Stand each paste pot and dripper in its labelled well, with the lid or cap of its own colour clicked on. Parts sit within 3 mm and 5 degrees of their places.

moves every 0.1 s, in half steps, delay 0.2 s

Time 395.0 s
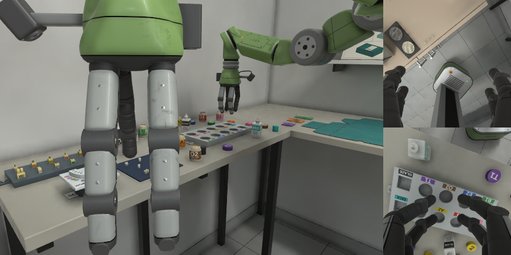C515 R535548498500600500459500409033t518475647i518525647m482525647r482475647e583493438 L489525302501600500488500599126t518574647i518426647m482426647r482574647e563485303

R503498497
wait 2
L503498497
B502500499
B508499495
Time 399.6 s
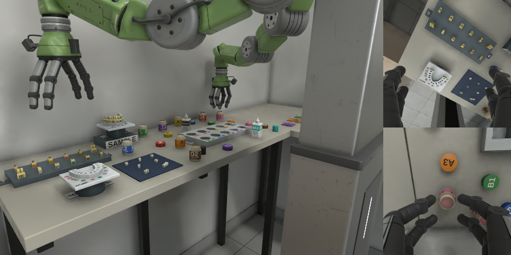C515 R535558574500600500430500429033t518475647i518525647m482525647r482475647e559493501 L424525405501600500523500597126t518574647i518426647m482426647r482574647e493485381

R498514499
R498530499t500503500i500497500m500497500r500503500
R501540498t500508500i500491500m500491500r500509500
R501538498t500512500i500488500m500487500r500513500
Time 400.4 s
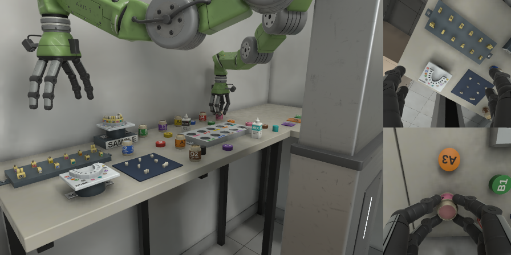C515 R534567575500600500430500429018t519483646i518517647m482516647r482484647e559494502 L424525405501600500523500597126t518574647i518426647m482426647r482574647e493485381

Ri500490496m500489496r500511496
Rt500508497i500488496m500488496r500512496
R501498496t500509496i500487495m500487495r500513495
R498482491t500510496i500486494m500486494r500514494
R493466480i500485494m500485494r500515494
R480464449t499511496i500484494m500484493r500517493
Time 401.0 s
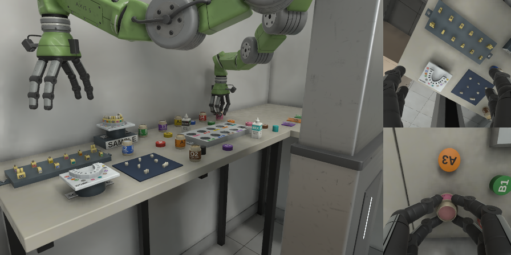C515 R534567574500600500430500429013t519486646i518514646m482514646r482486646e559494502 L424525405501600500523500597126t518574647i518426647m482426647r482574647e493485381

R466476417i500483493m500483493r500518493
R459486398
R458490394
R457494396
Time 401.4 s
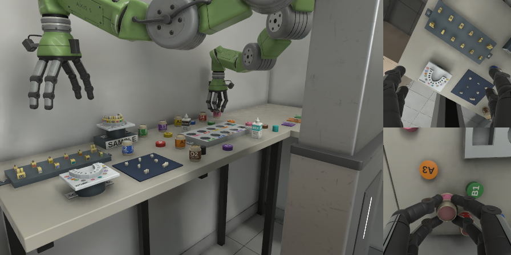C515 R529561562500600501430500429012t519486646i518514646m482514646r482486646e559499492 L424525405501600500523500597126t518574647i518426647m482426647r482574647e493485381

R457496398
R457496398
R455496395
R456496393
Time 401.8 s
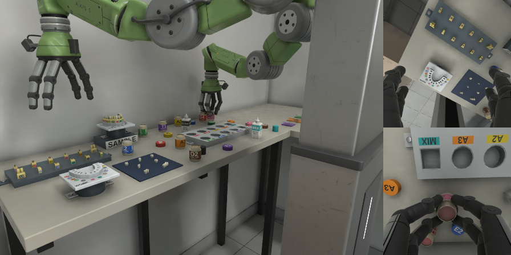C515 R519560539500600501430501429012t519486646i518514646m482514646r482486646e560506476 L424525405501600500523500597126t518574647i518426647m482426647r482574647e493485381

R457496396
R457496396
R457496396
R459496398
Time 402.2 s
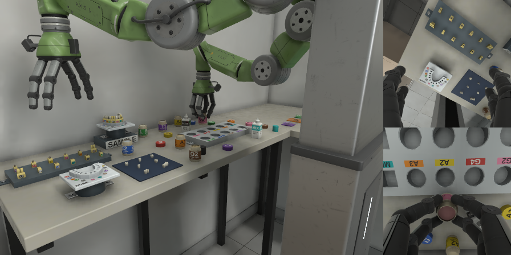C515 R510559517500600501430501429012t519486646i518514646m482514646r482486646e562510463 L424525405501600500523500597126t518574647i518426647m482426647r482574647e493485381

R461496403
R470502426
R482510452
R492506477
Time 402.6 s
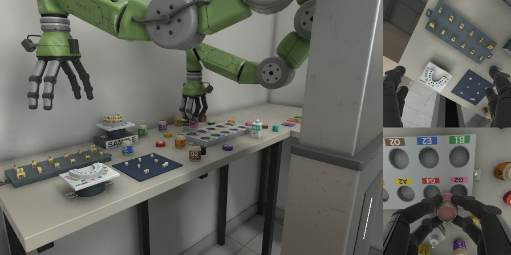C515 R501558496500600501430501429012t519486646i518514646m482514646r482486646e564511455 L424525405501600500523500597126t518574647i518426647m482426647r482574647e493485381

R498500493
hold
hold
hold
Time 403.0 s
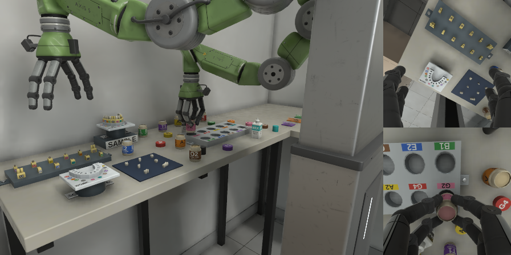C515 R498560492500600501430500429012t519486646i518514646m482514646r482486646e564512454 L424525405501600500523500597126t518574647i518426647m482426647r482574647e493485381

R502500499
R504504499
R504512501
R504524501
R504532501
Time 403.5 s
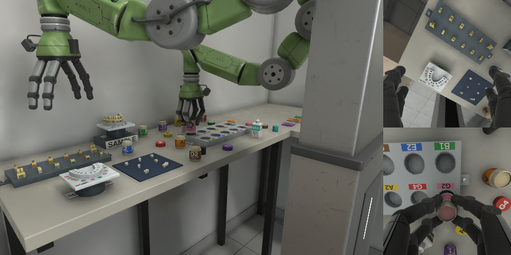C515 R499560492500600500430500429012t519486646i518514646m482514646r482486646e564512454 L424525405501600500523500597126t518574647i518426647m482426647r482574647e493485381

R504528499
R502514499
R501504498t499506498i501491497m501491497r501509497
R502504499t500499500i500499500m500500501r500500501
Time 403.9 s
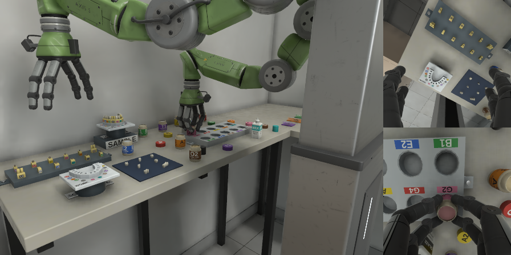C515 R499566492500600500430500429012t519486646i518514646m482514646r482486646e565513453 L424525405501600500523500597126t518574647i518426647m482426647r482574647e493485381

Ri500501500m500501500r500499500
Rt500499500i500502500m500502500r500499500
Rt500498500i500502500r500498500
Rt500497500i500503500m500503500r500498500
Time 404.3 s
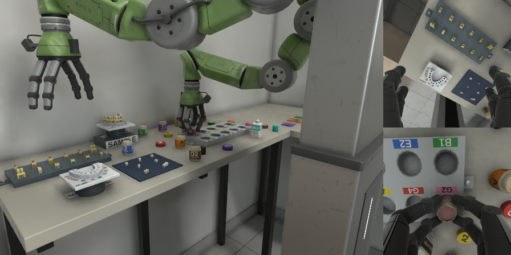C515 R499566492500600501430500429014t519485646i518515646m482515646r482485646e565513453 L424525405501600500523500597126t518574647i518426647m482426647r482574647e493485381

Rt499494500i500506500m500506500r500494500
Rt499494500i500507500m500506500r500493500
Ri500504500r500495500
Ri500502500m500502500r500498500
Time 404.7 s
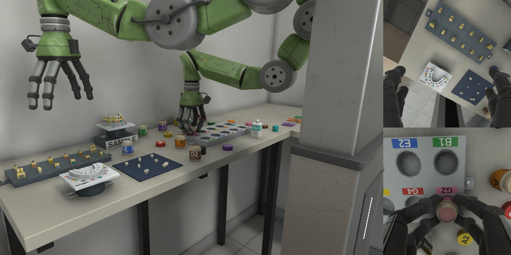C515 R499567492500600500430500429021t519481646i518518646m482519646r482482646e565514453 L424525405501600500523500597126t518574647i518426647m482426647r482574647e493485381

Ri500500501
Rt500500501
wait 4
R502500501
hold
hold
R500480500t500498500i500502500m500502501r500498501
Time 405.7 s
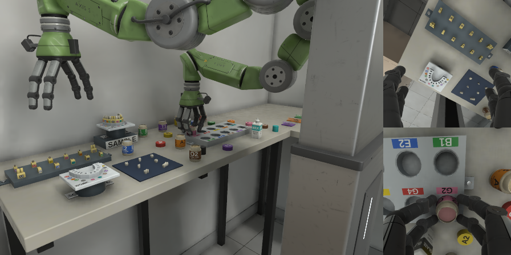C515 R499567492500600500430500429030t518477647i518523647m482523646r482477646e565514453 L424525405501600500523500597126t518574647i518426647m482426647r482574647e493485381

R493458502r500498501
R467446506i500502500m500502500r500498500
R439446511m500501500
R413466514
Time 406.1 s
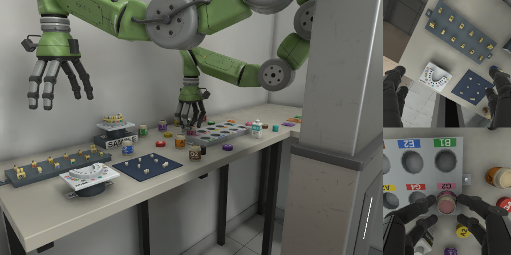C515 R498561492500600500430500429033t518475647i518524647m482524647r482476647e564513454 L424525405501600500523500597126t518574647i518426647m482426647r482574647e493485381

R398492517
R396506518
R396508518
R398508519
